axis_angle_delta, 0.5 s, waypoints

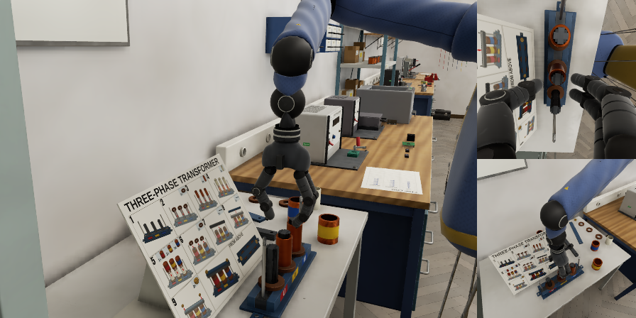R 508 82 168, -1 0 -100, -98 -19 1, 47, tips 0 -35 176, 15 34 178, -15 35 178. Base. Camera 64 910 551, 55 -79 -26, -82 -57 1

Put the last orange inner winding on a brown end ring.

position: 11.6 -3.9 11.3; rotation: 0.02 0.00 1.00 22.1; gripper: 4.8; thumb: 0.0 -0.1 0.0; index: 0.0 0.0 0.0; middle: 0.0 0.0 0.0
base: 0.0 0.0 0.0
